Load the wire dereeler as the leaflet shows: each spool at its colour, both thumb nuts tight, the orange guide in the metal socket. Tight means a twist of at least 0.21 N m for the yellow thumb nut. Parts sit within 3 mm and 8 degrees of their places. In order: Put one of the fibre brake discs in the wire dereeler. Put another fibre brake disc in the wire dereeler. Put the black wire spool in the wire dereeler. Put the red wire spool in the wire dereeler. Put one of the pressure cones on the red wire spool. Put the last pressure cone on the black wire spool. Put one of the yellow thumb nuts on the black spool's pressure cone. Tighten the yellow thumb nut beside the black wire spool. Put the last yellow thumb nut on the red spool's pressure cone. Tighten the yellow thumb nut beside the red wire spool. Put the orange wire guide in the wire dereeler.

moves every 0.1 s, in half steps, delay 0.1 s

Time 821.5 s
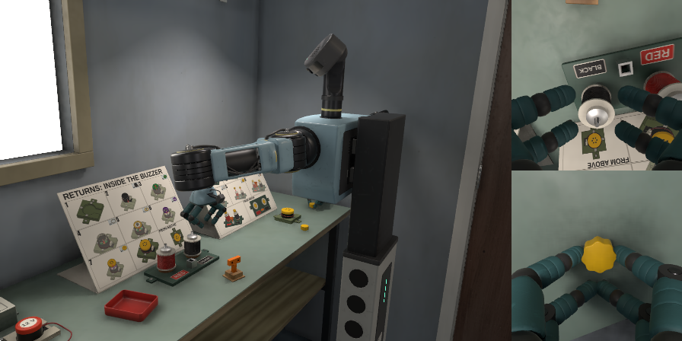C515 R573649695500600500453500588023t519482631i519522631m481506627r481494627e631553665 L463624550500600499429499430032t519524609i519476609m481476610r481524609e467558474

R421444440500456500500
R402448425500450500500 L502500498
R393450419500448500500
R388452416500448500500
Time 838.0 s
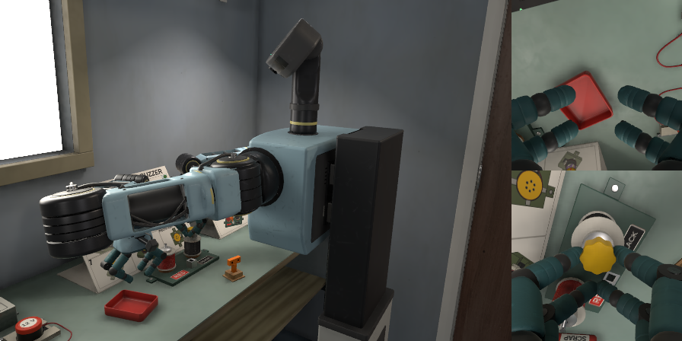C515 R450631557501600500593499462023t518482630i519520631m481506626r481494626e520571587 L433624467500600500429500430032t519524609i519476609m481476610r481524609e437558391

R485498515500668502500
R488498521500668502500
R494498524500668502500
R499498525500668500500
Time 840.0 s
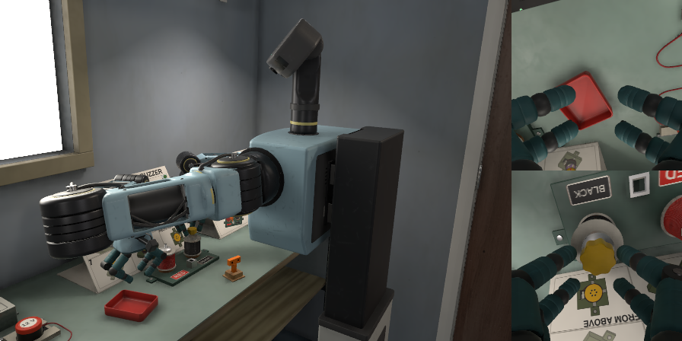C515 R448631563500600500446500416036t519474631i519526631m481525630r481474631e521576586 L433624467500600500429500430032t519524609i519476609m481476610r481524609e437558391

R495498474500338500500
R501498473500336502500
R505498475500334502500
R512498475500334502500
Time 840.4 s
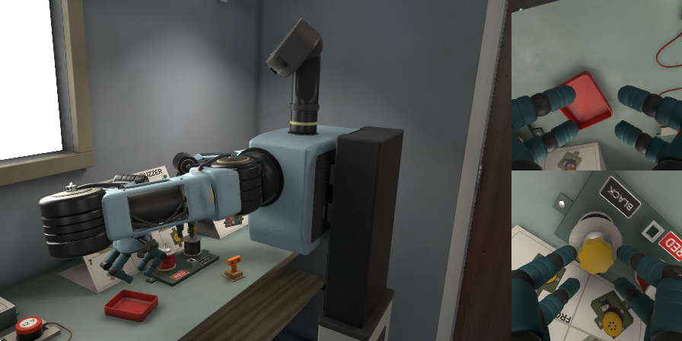C515 R447631559500600500530500405036t519474631i519526631m481526631r481474631e520574585 L433624466500600500429500430032t519524609i519476609m481476610r481524609e437558391

R516498479500332500500
R521498482500334500500
R524500487500334500500
R527500491500334500500
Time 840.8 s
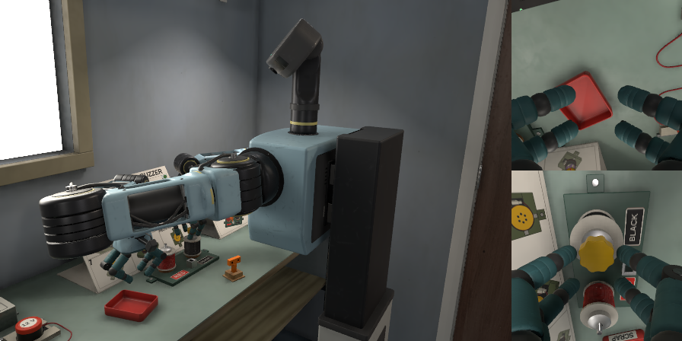C515 R450631556500600500593500464036t519474631i519526631m481526631r481474631e520572587 L433624466500600500429500430032t519524609i519476609m481476610r481524609e437558391

R528500497500334500500
R529498503500334500500
R528498509500334500500
R525498513500334500500
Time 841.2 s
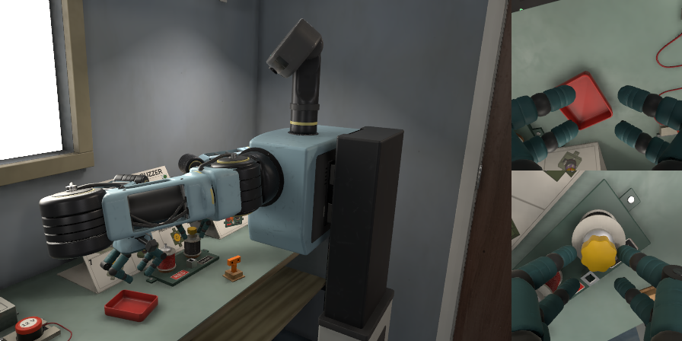C515 R454631556500600500587500549036t519474631i519526631m481526631r481474631e523570589 L433624466500600500429500430032t519524609i519476609m481476610r481524609e437558391

R522500518500334500500
R516500521500334498500
R511498524500334498500
R505498526500332500500
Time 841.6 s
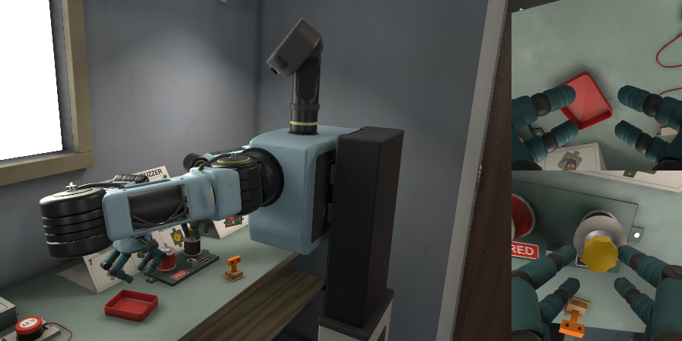C515 R456631559500600500516500599036t519474631i519526631m481526631r481474631e526568591 L433624467500600500429500430032t519524609i519476609m481476610r481524609e437558391

R499498527500332500500e503480506
R495500525500334500500
R490500522500334500500
R485498519500334500500
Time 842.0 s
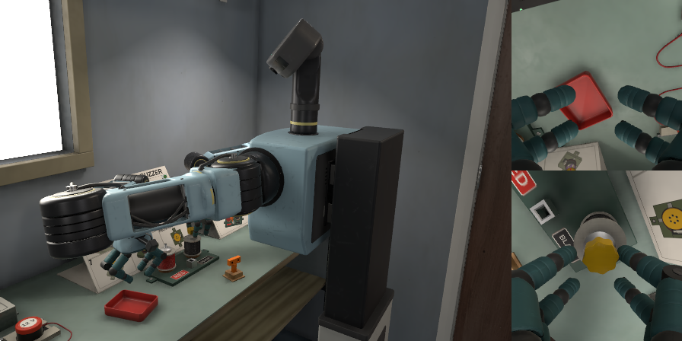C515 R456631563500600500434500575036t519474631i519526631m481526631r481474631e526565591 L433624467500600500429500430032t519524609i519476609m481476610r481524609e437558391

R480498514500334500500
R480498510500340500500t500506500i500494500m500493500r500506500
R483498505500376500500t500502499i500498499m500497499r500503499
R490500502500418500500t500507498i500489497m500489497r500511497
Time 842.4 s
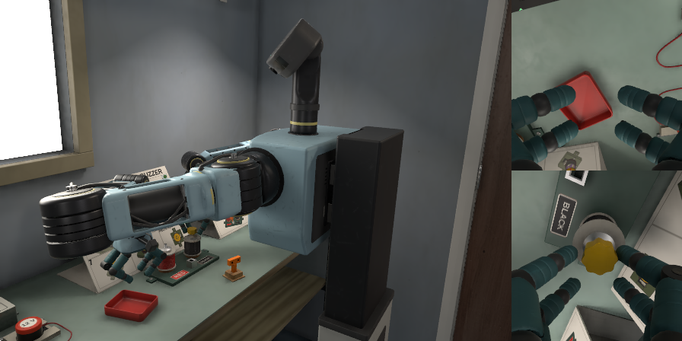C515 R452631565500600500400500500031t519477631i519524631m481523631r481477631e524564590 L433624467500600500429500430032t519524609i519476609m481476610r481524609e437558391

R496500499500458500500t500505500i500499500m500494500r500505500
Rt500503501i500501501
Rt500497501m500498501r500502501
Rt500501499i500495499m500497499r500503499
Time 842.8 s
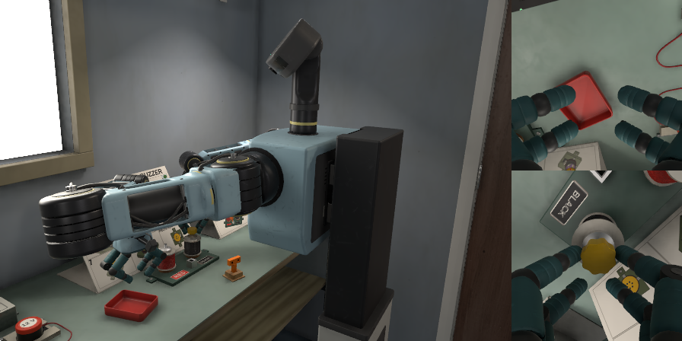C515 R452631565500600500402500482029t519480631i519525631m481517631r481482631e523564590 L433624466500600500429500430032t519524609i519476609m481476610r481524609e437558391

Rt500508497i500485495m500488495r500512495
Rt500515495i500476491m500480491r500519491
R504498501500508500500t500515495i500475490m500481491r500519491
R512498500500550500500t500515495i500475491
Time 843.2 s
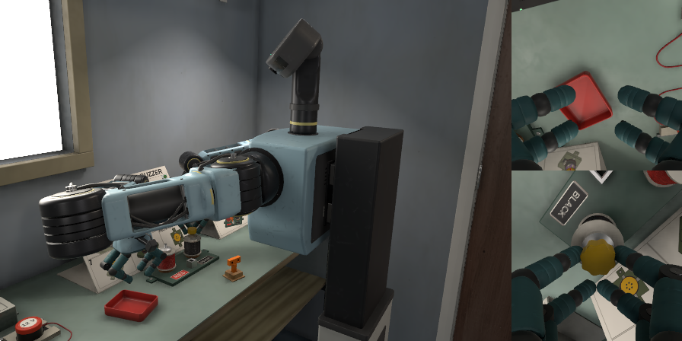C515 R451631565500600500402500483024t519482630i519522631m481505626r481494626e523564590 L433624466500600500429500430032t519524609i519476609m481476610r481524609e437558391

R520498498500598500500i500475490r500511495
R526498495500638500500
R526498489500656500500
R524498485500662500500
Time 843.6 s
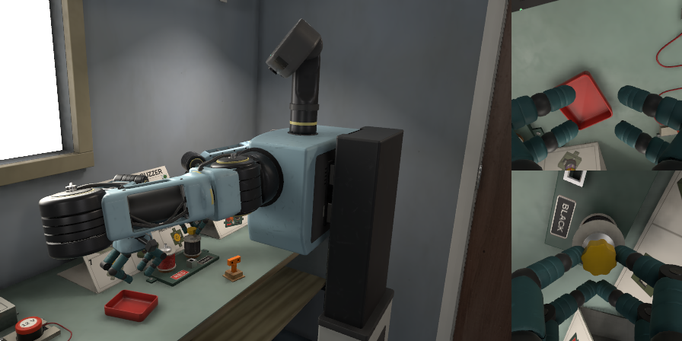C515 R454631564500600500409500541024t519483630i519523631m481505627r481494626e525565591 L433624467500600500429500430032t519524609i519476609m481476610r481524609e437558391

R521498480500664500500
R518498476500666500500
R511498473500666500500e495504497
R507498472500666500500e491508494
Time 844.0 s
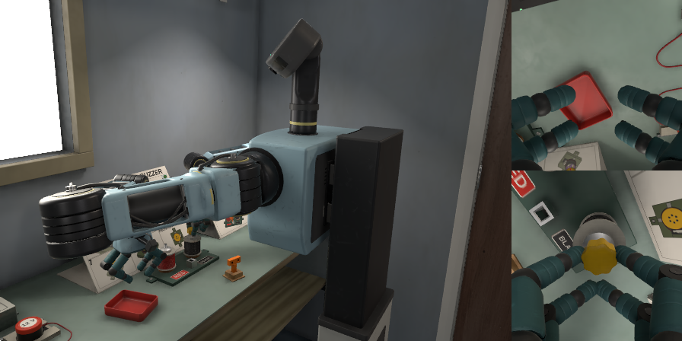C515 R456631561500600500474500596024t519483630i519523631m481505627r481494626e526566591 L433624467500600500429500430032t519524609i519476609m481476610r481524609e437558391

R501498471500666500500e488508492
R495498473500666500500
R489498476500668500500
R486498478500666500500
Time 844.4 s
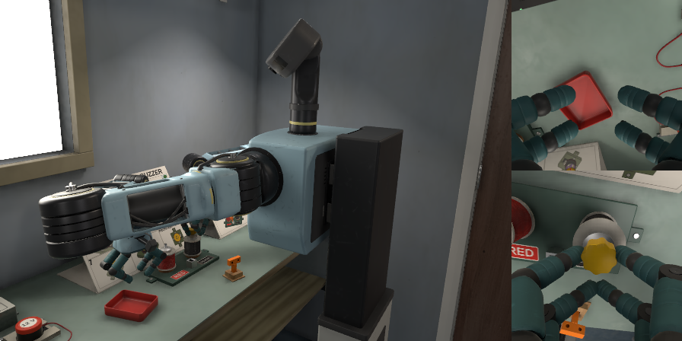C515 R455631558500600500558500581024t519483630i519523631m481505627r481494626e524568590 L433624467500600500429500430032t519524609i519476609m481476610r481524609e437558391

R482498483500666500500
R479498488500666500500
R478498494500668500500
R478498500500668500500
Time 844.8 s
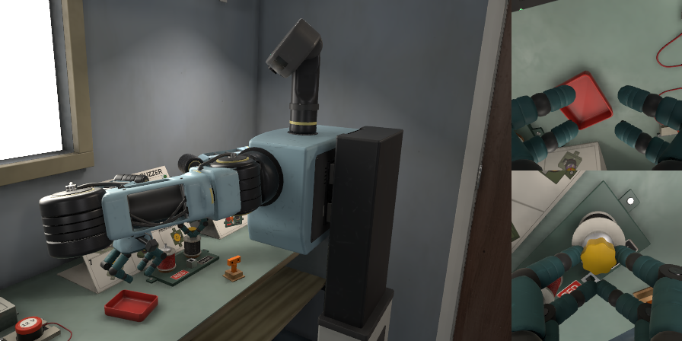C515 R452631556501600500600499506024t519482630i519522631m481505627r481494626e521570588 L433624467500600500429500430032t519524609i519476609m481476610r481524609e437558391

R478498504500666502500
R482498510502666500500
R485498515502666500500
R489498518500668500500
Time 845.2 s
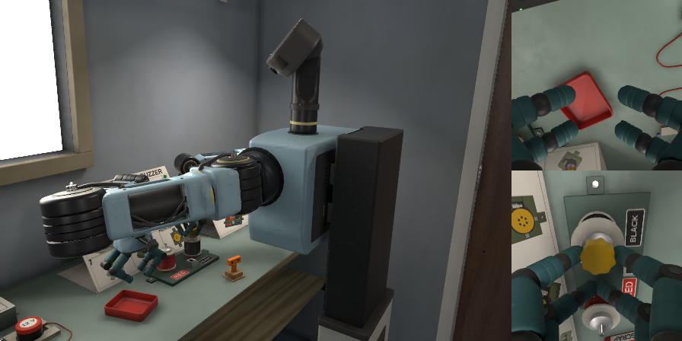C515 R448631558500600500568500426024t519482630i519521631m481505627r481494626e520573586 L433624467500600500429500430032t519524609i519476609m481476610r481524609e437558391

R494498522500668500500
R500498522500668500500
R505498524500666500500
R510498522500666500500
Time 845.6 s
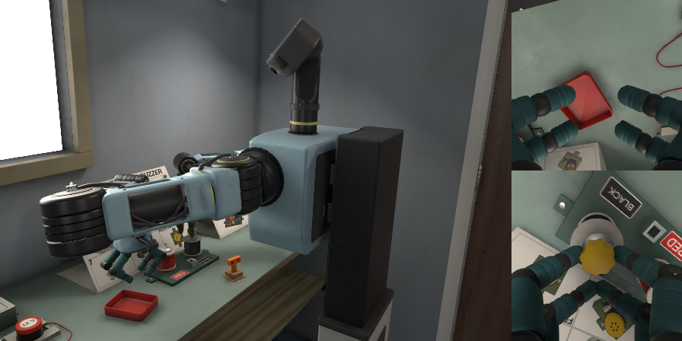C515 R448631562500600500485500401024t519482630i519521631m481505627r481494626e520575586 L433624467500600500429500430032t519524609i519476609m481476610r481524609e437558391

R514498520500660500500t500512496i500481494m500492496r500508496
R515498513500624500500t500504499i500494499m500497499r500503499e513506506
R512498508500582500500t500499500i500501500m500501500r500499500
Rt500497500i500503500m500503500r500497500
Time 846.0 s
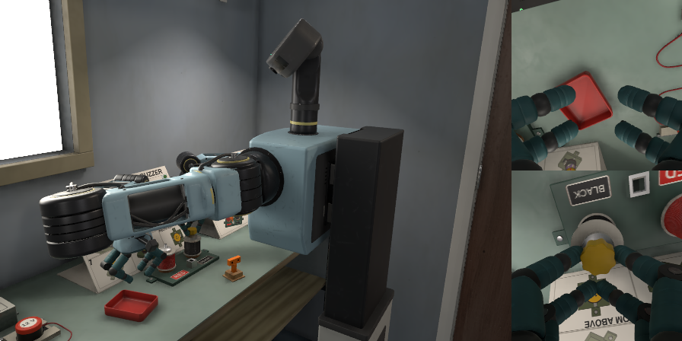C515 R449631564500600500423500436026t519481631i519523631m481506627r481493627e523576586 L433624467500600500429500430032t519524609i519476609m481476610r481524609e437558391

R504500501500518500500t500495500i500504499m500505500r500495500
Rt500492500i500506499m500514502r500487502
Rt500495500i500503499m500515503r500486503
Ri500499500m500513503r500487503
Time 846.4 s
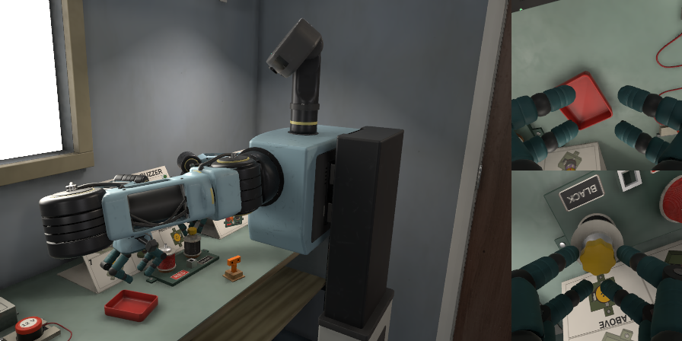C515 R450631564500600500418500442038t519474631i519528631m481517629r481483628e523576587 L433624466500600500429500430032t519524609i519476609m481476610r481524609e437558391

Ri500498500m500509502r500491502
R500498500500492500500i500498501r500495502
R495498495500450500500m500503501r500497501
R490498490500402500500
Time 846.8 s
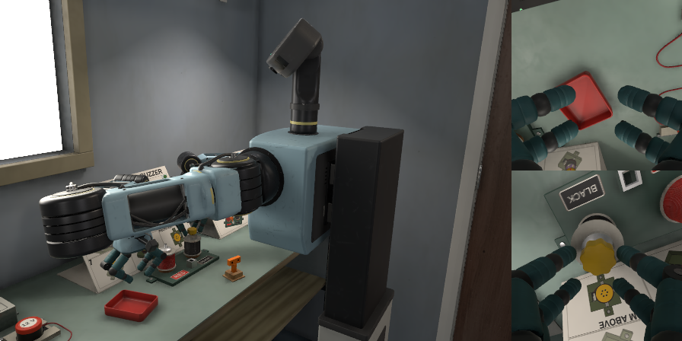C515 R449631564500600500422500438036t519474631i519526631m481525631r481475631e523576586 L433624467500600500429500430032t519524609i519476609m481476610r481524609e437558391

R488498482500364502500
R490498478500344502500
R495500474500338500500
R499498474500334500500
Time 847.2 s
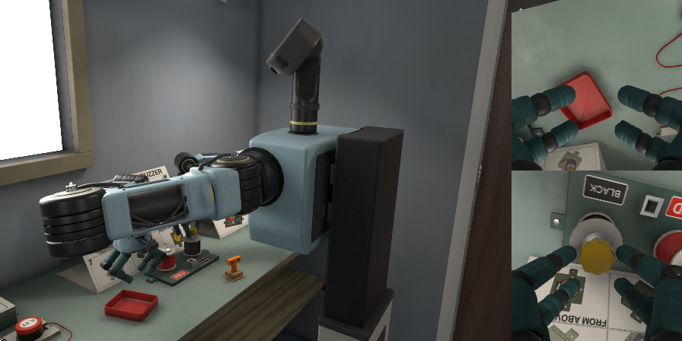C515 R447631561500600500486500401036t519474631i519526631m481526631r481475631e520574586 L433624466500600500429500430032t519524609i519476609m481476610r481524609e437558391

R505498475500334500500
R512498475500334500500
R516498479500334500500
R521500482500334500500
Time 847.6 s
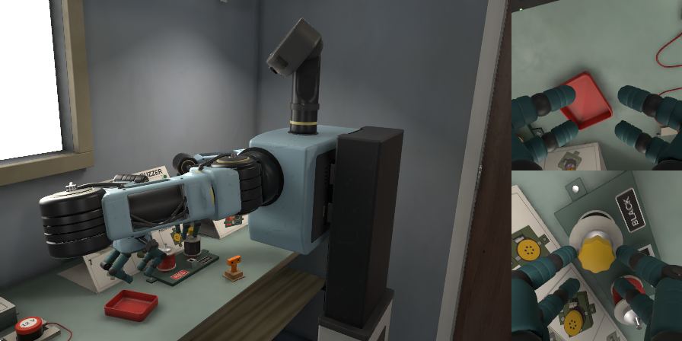C515 R448631557500600500568500427036t519474631i519526631m481526631r481474631e519572586 L433624466500600500429500430032t519524609i519476609m481476610r481524609e437558391

R524500487500334500500
R527500491500334500500
R530498496498334500500
R529498503498334500500
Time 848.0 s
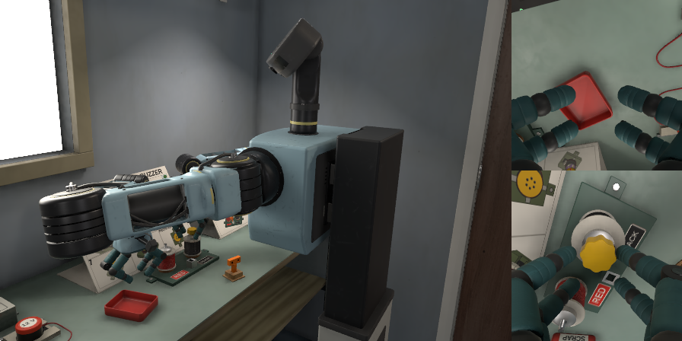C515 R452631556500600500600500507036t519474631i519526631m481526631r481474631e521570587 L433624466500600500429500430032t519524609i519476609m481476610r481524609e437558391

R528498509498334500500
R525498513500334500500
R522500518500334500500
R516500521500332500500
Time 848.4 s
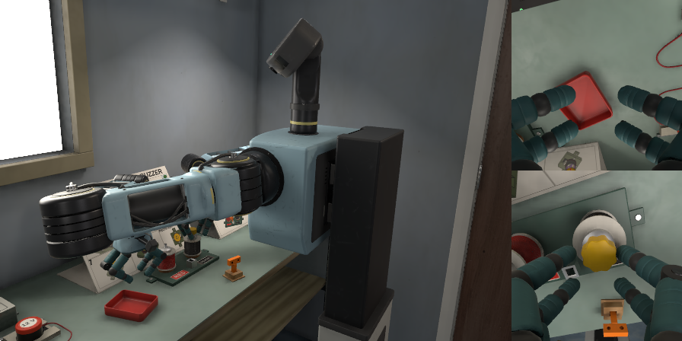C515 R455631557500600500557500582036t519474631i519526631m481526631r481474631e525568590 L433624466500600500429500430032t519524609i519476609m481476610r481524609e437558391

R511500524500332500500
R505498526500332500500
R499498527500334500500
R495498525500334500500
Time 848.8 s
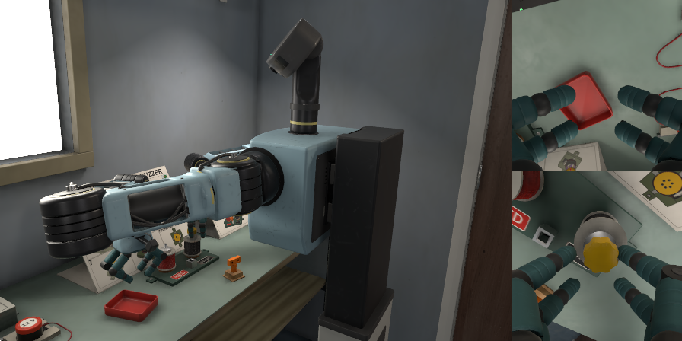C515 R456631561500600500483500598037t519474631i519526632m481526631r481474631e526567591 L433624467500600500429500430032t519524609i519476609m481476610r481524609e437558391

R490500522500334500500
R485500519500334500500
R480498514500334500500
R479498508500340500500t500505500i500493499m500494500r500505500
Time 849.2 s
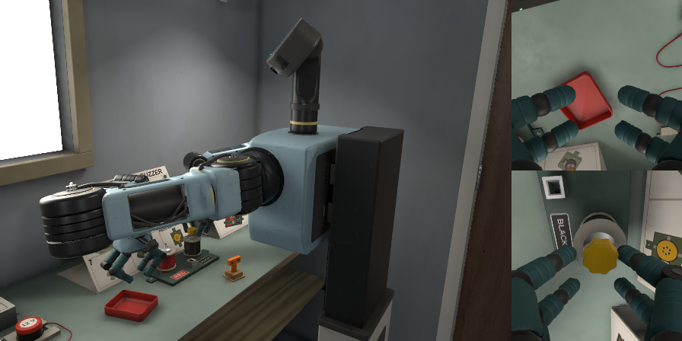C515 R454631564500600500408500539036t519474631i519526631m481526631r481474631e525565591 L433624467500600500429500430032t519524609i519476609m481476610r481524609e437558391

R482498503500376500500t500511500i500489499m500489500r500510500
R490500502500418500500i500494499r500510500
Rt500500499i500494498m500497499r500503499
Rt500504498i500486495m500492496r500509496
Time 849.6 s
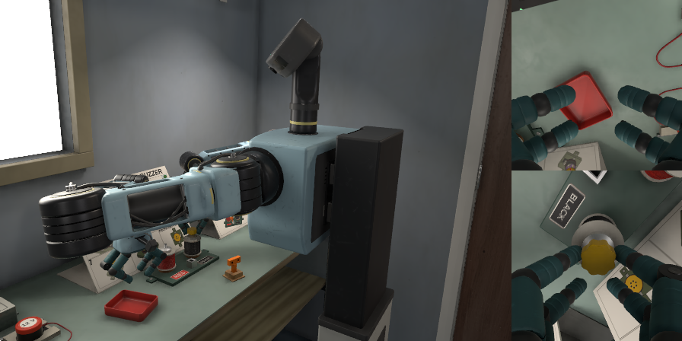C515 R452631565501600500401500485027t519480631i519523632m481517631r481483631e523565590 L433624466500600500429500430032t519524609i519476609m481476610r481524609e437558391

Rt500506497i500482494m500490495r500510495
Rt500508497i500480493m500488495r500512495
Rt500509496i500479492m500490495r500510495
R504498501t500511496i500477491m500492496r500508496
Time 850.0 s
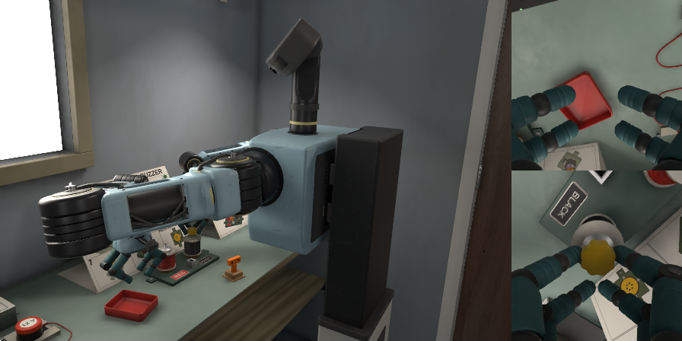C515 R451631565500600500402500482025t519481630i519521631m481507626r481493626e523565590 L433624466500600500429500430032t519524609i519476609m481476610r481524609e437558391

R504498501500508500500e498492500
R510498500500548500500t499514495i500473489m500491496r500509496
R520498498500598500500r500509497
R526498495500638500500
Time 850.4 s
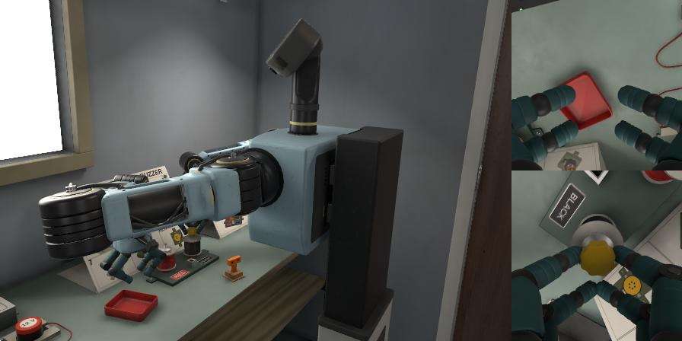C515 R452631565500600500400500501024t518481629i519521631m481506626r481494626e524564590 L433624466500600500429500430032t519524609i519476609m481476610r481524609e437558391

R529498490500658500500
R526498487500664500500
R523498481500666500500
R520498478500668500500
